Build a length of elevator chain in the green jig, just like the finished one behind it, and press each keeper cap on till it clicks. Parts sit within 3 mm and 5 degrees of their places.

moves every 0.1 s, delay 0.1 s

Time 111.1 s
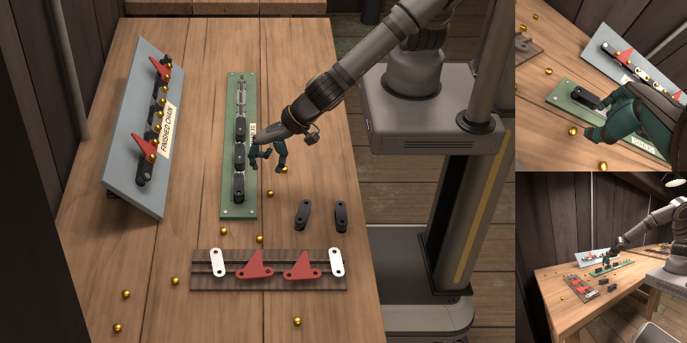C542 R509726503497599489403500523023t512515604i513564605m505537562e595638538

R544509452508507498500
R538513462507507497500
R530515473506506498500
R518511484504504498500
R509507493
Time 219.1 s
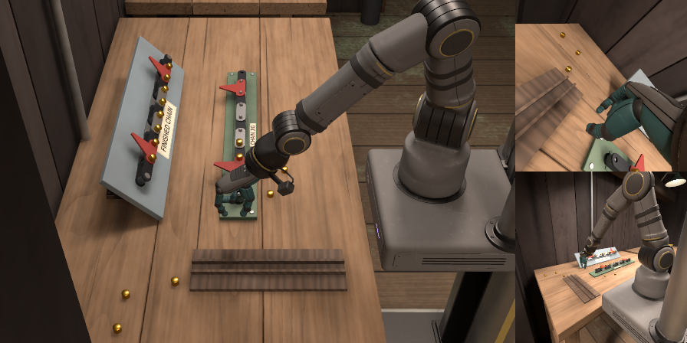C542 R489722471500600500400500501014t513521604i513558605m505537562e574624477

R462497466
R454504458
R451512455500499501500
R453524456
R457533459
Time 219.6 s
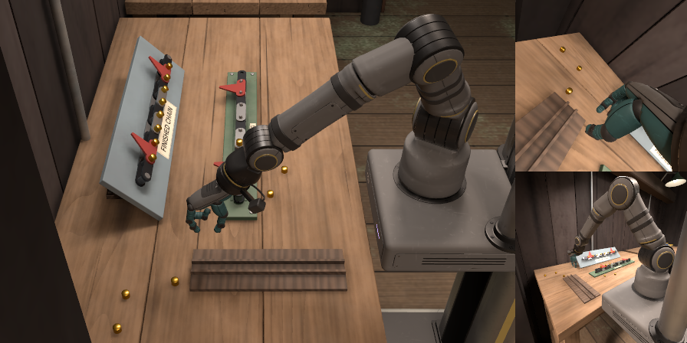C542 R473723456500600501400500501015t513520604i513558605m505537562e562634465

R467533468
R477526478
R487515488
hold
hold
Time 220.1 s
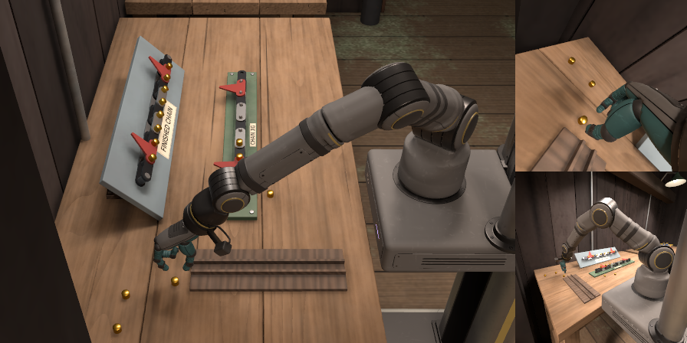C542 R462733446500600501400500500015t513520604i513558605m505537562e554645459

hold
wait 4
R500499502
hold
hold
hold
